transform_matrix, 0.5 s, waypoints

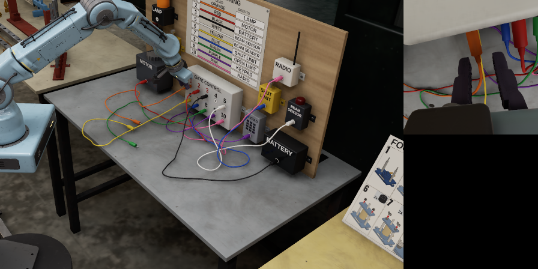R 653 354 142, 33 25 -91, 60 -80 0, 24. Base. Camera 623 -1336 1004, 6 84 -55, 100 -4 5
matrix: 0.724 0.605 0.332 0.653 0.549 -0.796 0.254 0.354 0.418 -0.001 -0.908 0.142; gripper: 0.024
base: 0.000 0.000 0.000

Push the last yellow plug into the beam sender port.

matrix: 0.922 0.095 0.374 0.554 0.091 -0.995 0.030 0.311 0.375 0.006 -0.927 0.137
